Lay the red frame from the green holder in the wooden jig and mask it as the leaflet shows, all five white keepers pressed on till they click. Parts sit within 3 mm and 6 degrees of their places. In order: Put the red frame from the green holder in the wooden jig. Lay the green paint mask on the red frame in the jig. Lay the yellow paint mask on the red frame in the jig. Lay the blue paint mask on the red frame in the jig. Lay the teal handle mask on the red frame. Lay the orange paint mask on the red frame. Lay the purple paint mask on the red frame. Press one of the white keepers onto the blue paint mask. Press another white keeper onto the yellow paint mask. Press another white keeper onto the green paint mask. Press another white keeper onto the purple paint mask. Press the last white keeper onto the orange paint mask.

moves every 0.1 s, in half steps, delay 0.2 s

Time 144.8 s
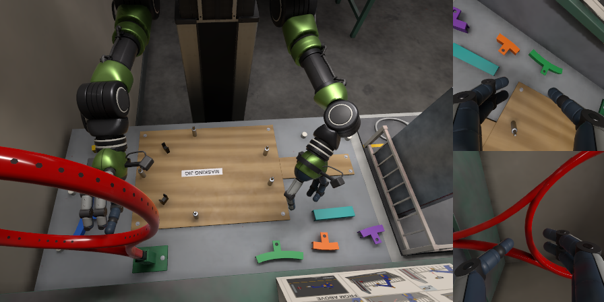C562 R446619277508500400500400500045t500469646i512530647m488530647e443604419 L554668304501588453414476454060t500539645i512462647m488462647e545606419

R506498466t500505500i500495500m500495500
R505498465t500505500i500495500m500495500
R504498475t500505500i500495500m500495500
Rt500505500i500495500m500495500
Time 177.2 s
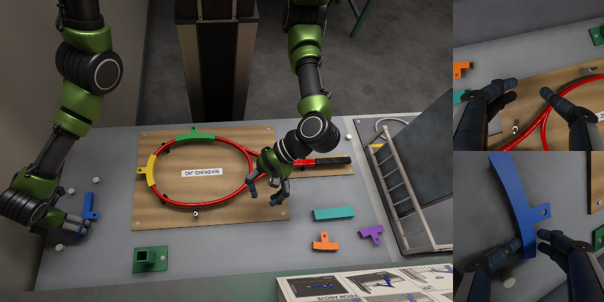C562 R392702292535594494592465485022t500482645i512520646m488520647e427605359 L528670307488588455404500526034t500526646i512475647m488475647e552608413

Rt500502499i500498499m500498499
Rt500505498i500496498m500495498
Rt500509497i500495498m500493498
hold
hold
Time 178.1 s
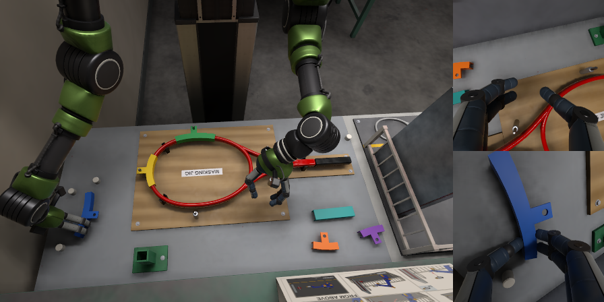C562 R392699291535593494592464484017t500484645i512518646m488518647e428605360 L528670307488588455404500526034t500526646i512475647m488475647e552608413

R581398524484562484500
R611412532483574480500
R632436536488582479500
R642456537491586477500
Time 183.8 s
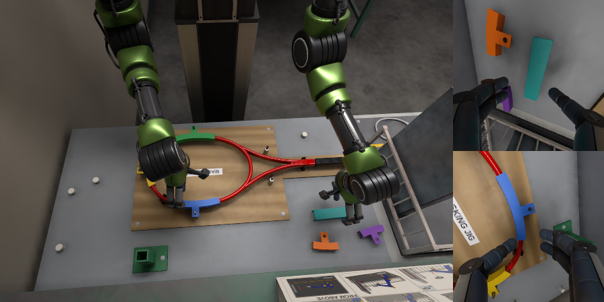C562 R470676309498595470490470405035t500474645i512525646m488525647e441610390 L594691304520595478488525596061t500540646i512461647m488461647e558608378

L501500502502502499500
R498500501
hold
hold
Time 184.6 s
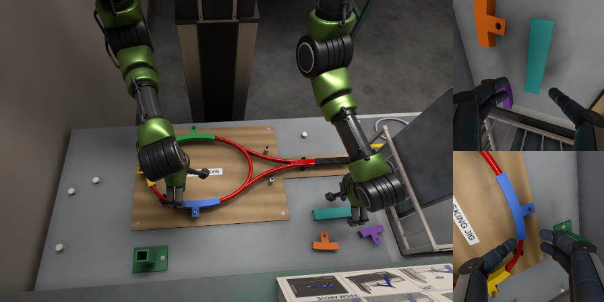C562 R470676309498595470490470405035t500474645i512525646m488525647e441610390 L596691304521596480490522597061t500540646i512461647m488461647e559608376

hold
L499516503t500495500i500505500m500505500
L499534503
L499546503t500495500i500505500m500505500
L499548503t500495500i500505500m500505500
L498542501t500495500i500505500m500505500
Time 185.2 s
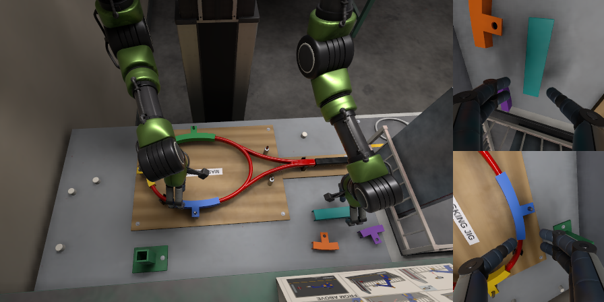C562 R470676309498595470490470405035t500474645i512525646m488525647e441610390 L596696305521596480490522597053t500535646i512466647m488465647e559607375

L498536501t500495500i500505500m500505500
L498522501t500495500i500505500m500505500
Lt500495500i500505500m500505500
Lt500495500i500505500m500505500
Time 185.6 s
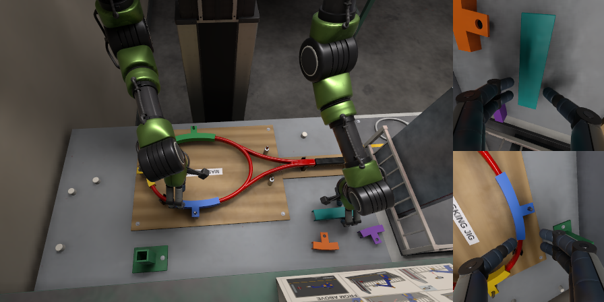C562 R470676309498595470490470405035t500474645i512525646m488525647e441610390 L596701305521596481490522597041t500529645i512471647m488471647e560607372

L500506500t500496500i500505500m500505500
Lt500496500i500505500m500505500
Lt500496501i500505500m500505500
Lt500501501i500505500m500501500
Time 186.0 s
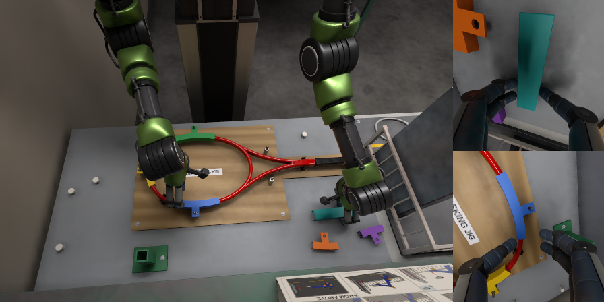C562 R470676309499595470490470405035t500474645i512525646m488525647e441610390 L596702305521596481490522597031t500525645i512477647m488476647e560607371

Lt500499500i500502499m500502499
Lt500495498i500504498m500505498
Lt500492498i500506498m500508498
Lt500492498m500507498
hold
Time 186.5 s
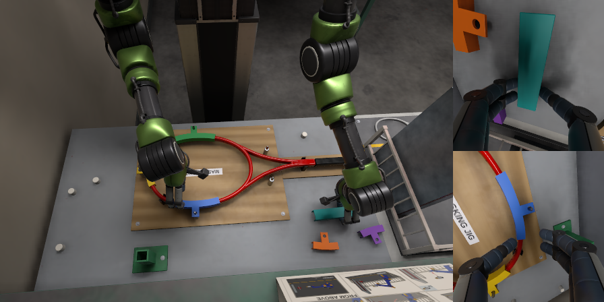C562 R470676309499595470490470405035t500474645i512525646m488525647e441610390 L596702305521596481490522597029t500524645i512478646m488477647e560607371

L499500503
L500482504
L501460513
L505444544t500494499i500505499m500506499
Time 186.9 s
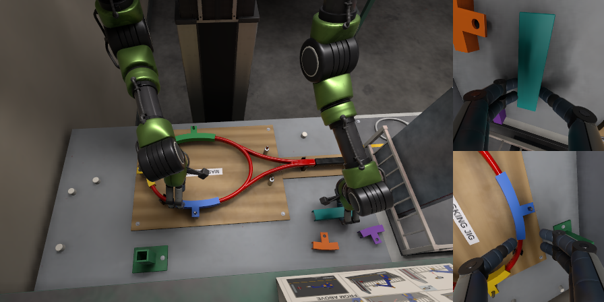C562 R470676309498595470490470405035t500474645i512525646m488525647e441610390 L596702305521596481490522597028t500523645i512478646m488478646e560607372

L508438577499502498500t500495499i500504499m500504499
L512444607i500505499m500505499
L514450622500504500500t500493498
L514458631t500492497i500506498m500506498
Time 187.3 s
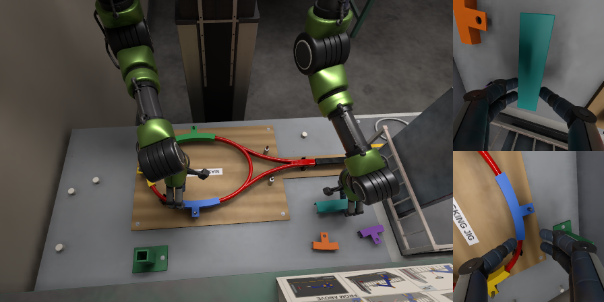C562 R470676309498595470490470405035t500474645i512525646m488525647e441610390 L597693314521596480491522597029t500524645i512478647m488478647e556609384

L514464631
R500500500 L513468629502502499500t500492498i500507498m500507498
L514472622502502499500
L510486601
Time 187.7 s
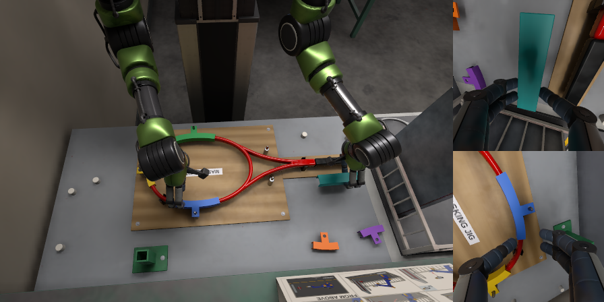C562 R470676309498595470490470405035t500474645i512525646m488525647e441610390 L600687334520596480492522597028t500523645i512478646m488478646e548609401

L507500572
L504506542
Lt500494498i500504499m500504499
L501502509
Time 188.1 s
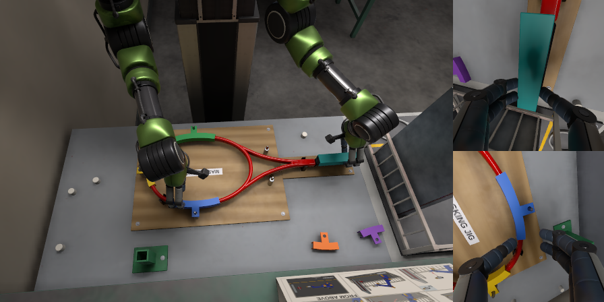C562 R470676309498595470490470405035t500474645i512525646m488525647e441610390 L601686347520596480493522597028t500524645i512479646m488478646e542608408

hold
Lt500494499
hold
hold
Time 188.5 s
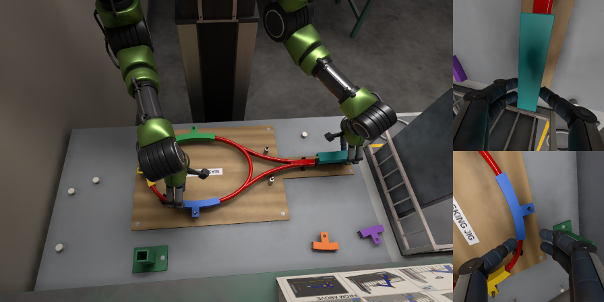C562 R470676309498595470490470405035t500474645i512525646m488525647e441610390 L602686348520596480493522597028t500524645i512478646m488478646e541608409

hold
L500504500505500504500
L502510499507502508500
L502518499
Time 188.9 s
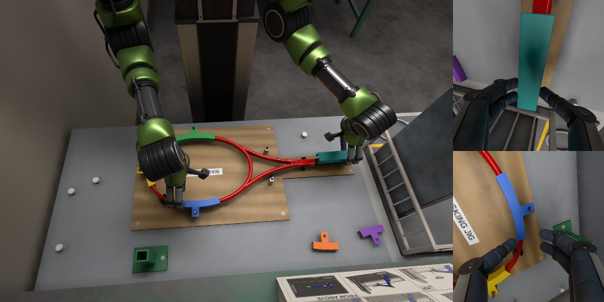C562 R470676309498595470490470405035t500474645i512525646m488525647e441610390 L601686348520596481493521597028t500524645i512478646m488478646e541608409

L501524502
L499526503
L499526503
L499526503
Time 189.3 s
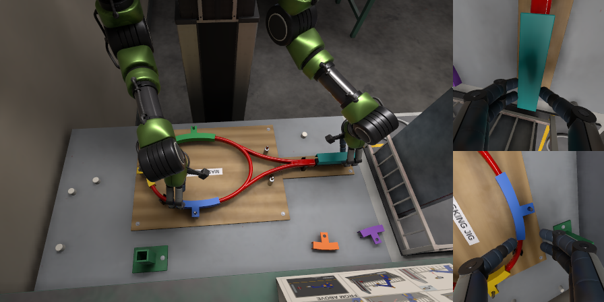C562 R470676309498595470490470405035t500474645i512525646m488525647e441610390 L602690348517597483493518598028t500524645i512478646m488478646e543608406

L497526502
L497518502
hold
hold
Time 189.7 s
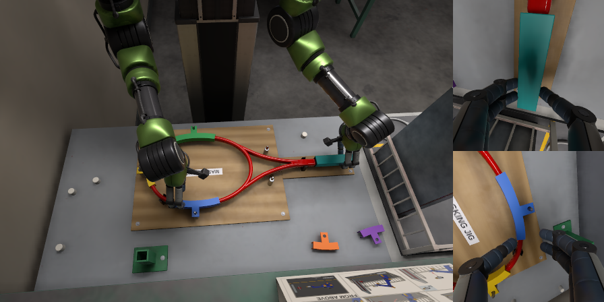C562 R470676309498595470490470405035t500474645i512525646m488525647e441610390 L601694348517597483493518598028t500524645i512478646m488478646e544609405

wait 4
L498502504
hold
hold
Lt500493498i500505499
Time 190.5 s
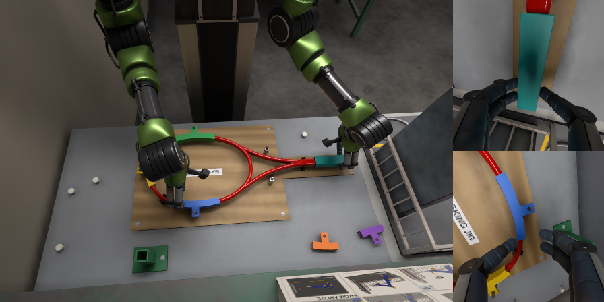C562 R470676309498595470490470405035t500474645i512525646m488525647e441610390 L601694348517597483493518598028t500524645i512478646m488478646e544609405

L499500503t500492497i500506498m500506499
Lt500491497i500507498m500507499
hold
Lt500496499i500504499m500504499
L498502501t500501500i500501500m500500499
Lt500502500i500499500m500498500
L499500503t500503500i500497500m500497500
L499488503t500504500i500496500m500496500
L501468502t500508500i500491500m500492500
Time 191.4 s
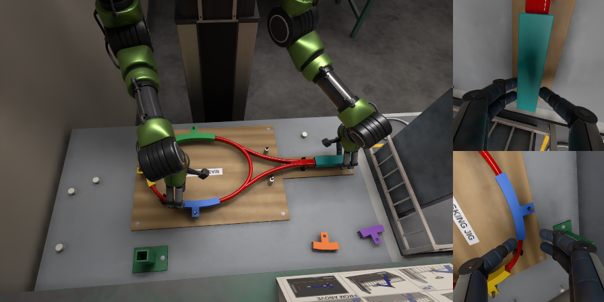C562 R470676309498595470490470405035t500474645i512525646m488525647e441610390 L601695348517597483493518598032t500525645i512476647m488475647e544609405

L503454485
L507448457t500506501
L513458423499502498500
L517476395497506499500
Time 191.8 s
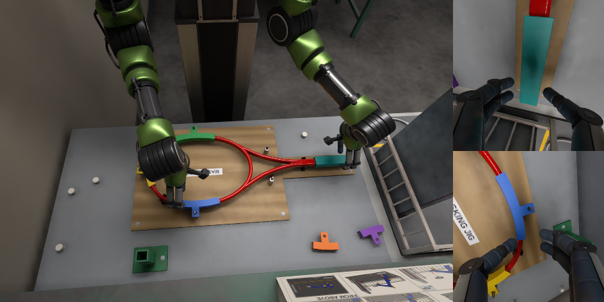C562 R470676309498595470490470405035t500474645i512525646m488525647e441610390 L602689346517597483493518598047t500533645i512468647m488468647e544609405

L520494377493512500500m500499500
L522504367487520498500
L521510365485524497500
L521514365484526496500
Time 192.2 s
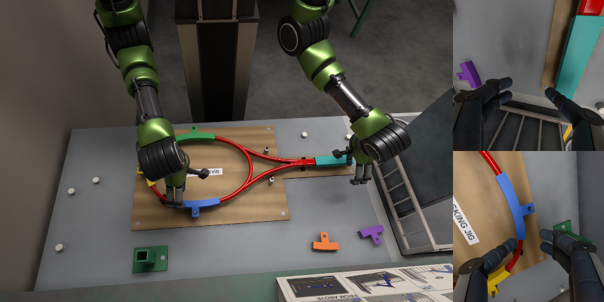C562 R470676309498595470490470405035t500474645i512525646m488525647e441610390 L605687328517596479498521598050t500534646i512467647m488467647e552610394

L520516368486522496500
L521516370489516497500
L517514383
L515510403
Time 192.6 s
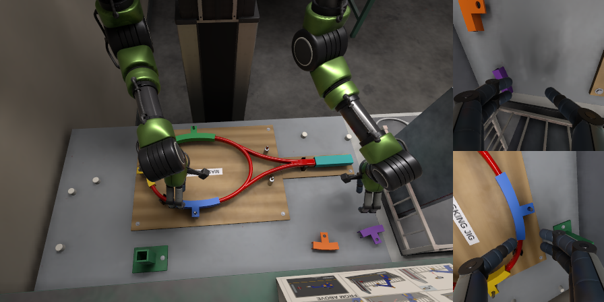C562 R470676309498595470490470405035t500474645i512525646m488525647e441610390 L608690306515594471511528595050t500534646i512467647m488467647e560608380

L509506432
L504502463
hold
hold
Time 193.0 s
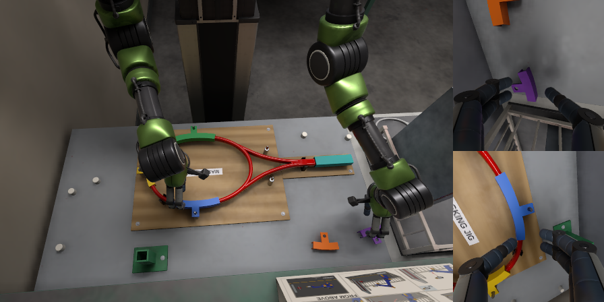C562 R470676309498595470490470405035t500474645i512525646m488525647e441610390 L610692293515594469512529595050t500534646i512467647m488467647e565605368

hold
hold
hold
L480484502499504498500
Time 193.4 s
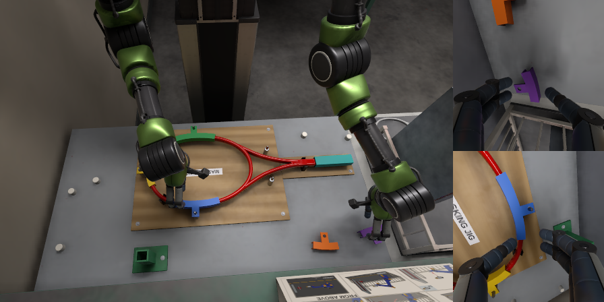C562 R470676309498595470490470405035t500474645i512525646m488525647e441610390 L610691293515594469512530595050t500534646i512467647m488467647e565605367

L460466507497512495500
L431442513492520491500
L411426515488528488500
L401416516487532486500
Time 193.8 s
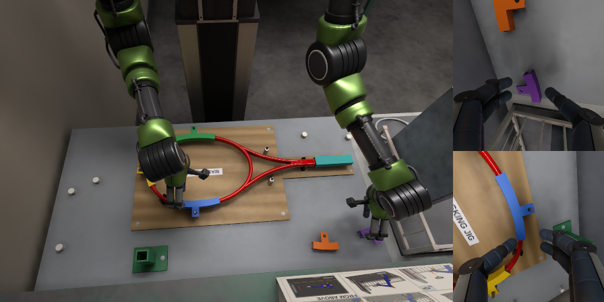C562 R470676309498595470490470405035t500474645i512525646m488525647e441610390 L605688293515593467518530594050t500534646i512467647m488467647e561607372

L399414517487534486500
L411426515489528490500
L431442513491520493500
L456462507
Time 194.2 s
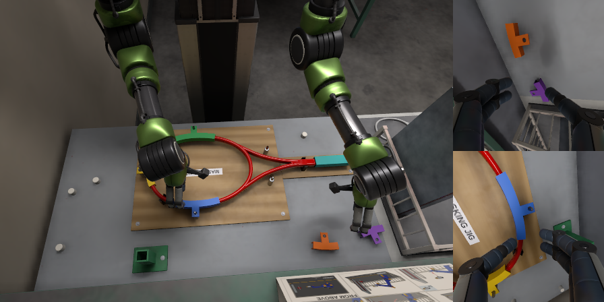C562 R470676309498595470490470405035t500474645i512525646m488525647e441610390 L590675295516590458535534587050t500534646i512467647m488467647e554609386

hold
hold
hold
hold
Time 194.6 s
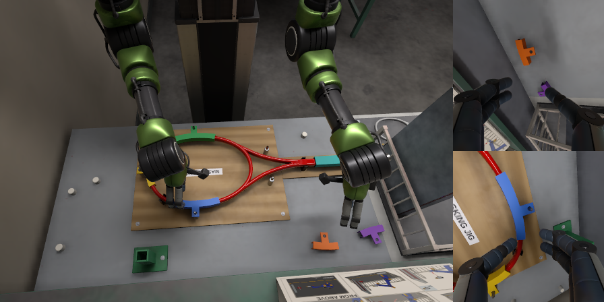C562 R470676309498595470490470405035t500474645i512525646m488525647e441610390 L585670296515588456540536585050t500534646i512467647m488467647e553610390

B500501500
B500509500
B499523500
B499537500
B499543501
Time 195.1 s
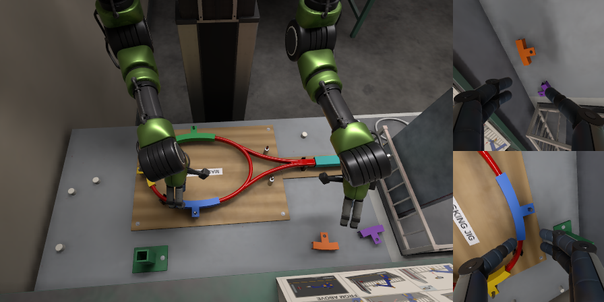C562 R471676309499595470490470405035t500474645i512525646m488525647e445610391 L586670296515588456540536585050t500534646i512467647m488467647e557610391

B499541501
B499532500
B500516500
hold
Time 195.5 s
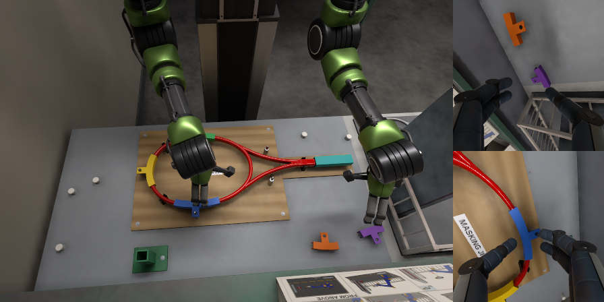C562 R491676311498595470491470405035t500474645i512525646m488525647e462610392 L606671298514588456539536585050t500534646i512467647m488467647e574610393

hold
hold
hold
hold
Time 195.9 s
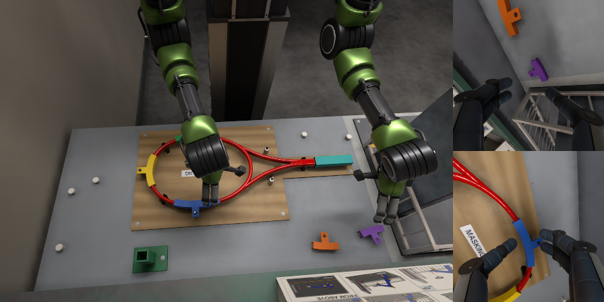C562 R490676311499595470490470405035t500474645i512525646m488525647e462610392 L605670298515588456540536585050t500534646i512467647m488467647e575610393

hold
hold
hold
hold
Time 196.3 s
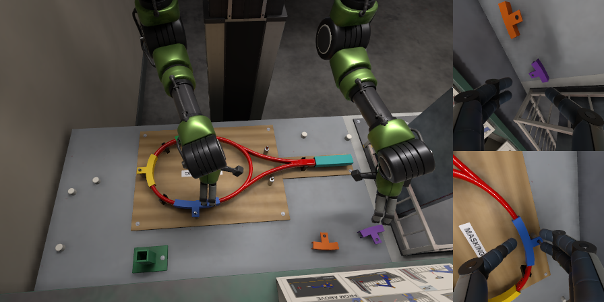C562 R492676311498595470491470405035t500474645i512525646m488525647e462610392 L607670298515588456539536585050t500534646i512467647m488467647e575610393

hold
hold
hold
hold
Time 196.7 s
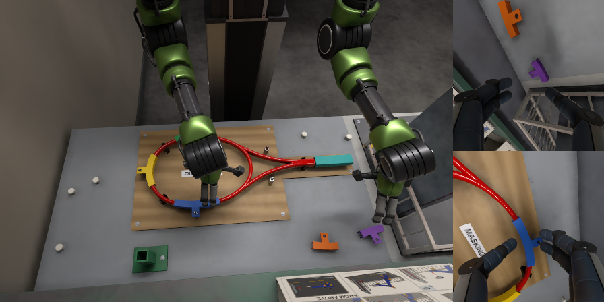C562 R491676311499595470490470405035t500474645i512525646m488525647e462610392 L606670298515588456540536585050t500534646i512467647m488467647e575610393

L490510492501498506500
L474522480502494515500
L460536468504488523500
L453542460507484531500
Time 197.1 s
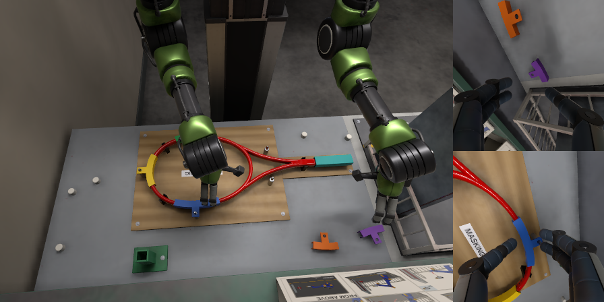C562 R492676311498595470490470405035t500474645i512525646m488525647e462610392 L606671297514589456539536585050t500534646i512467647m488467647e575610391

L451546457509482534500
L451546457510480536500
L452546458511478538500
L453544460512476537500
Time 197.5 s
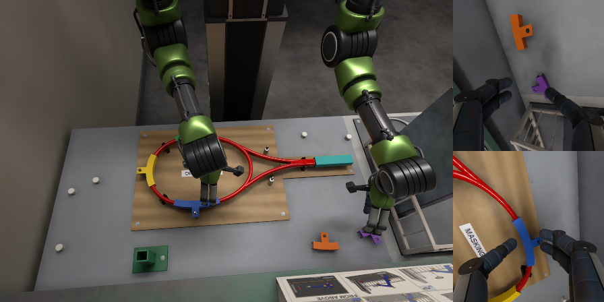C562 R492676311499595470490470405035t500474645i512525646m488525647e462610392 L598678291503592460525538589050t500534646i512467647m488467647e577608381

L453544460511476535500
L452544458512476532500
L455540464511480526500
L463534468508486518500
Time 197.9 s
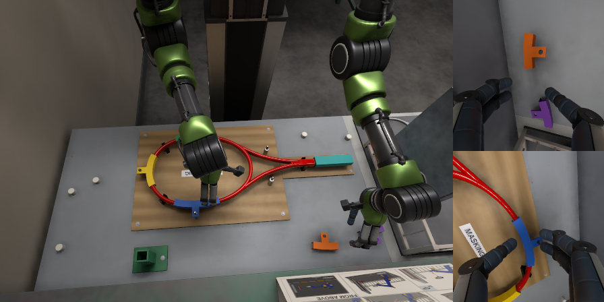C562 R492676311498595470490470405035t500474645i512525646m488525647e462610392 L591686284490593465506535593050t500534646i512467647m488467647e580605368

L474522480504492511500
hold
hold
hold
